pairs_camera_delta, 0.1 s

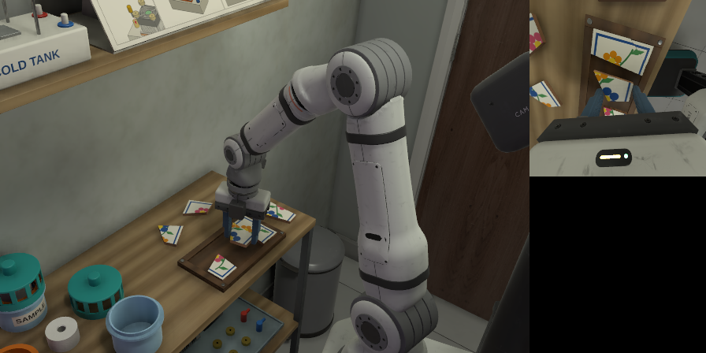R -53 130 1192, -6 83 56, 95 21 -21, 53. Camera 1643, 5 -83 -56

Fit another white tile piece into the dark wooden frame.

position x=+17 y=+3 z=+5 rotation rx=+0.2 ry=+4.0 rz=+1.9 grip=-11
